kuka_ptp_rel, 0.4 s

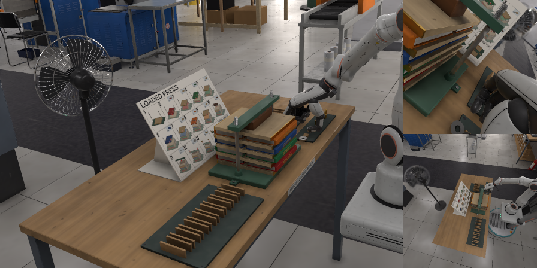R joints 42 -5 134 42 41 -100, 459 -199 38, 3 -2 -100, 99 13 2, 24, tips 24 35 155, 24 98 156, 9 62 106, -14 57 94, -31 56 85. Torso joints 425. Base. Camera -132 1271 762, 54 -74 -41, -83 -56 -8

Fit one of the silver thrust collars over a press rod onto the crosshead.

PTP_REL {A1 1.68, A2 3.06, A3 -1.24, A4 -1.08, A5 2.74, A6 -5.37}
GRIP(25.5)
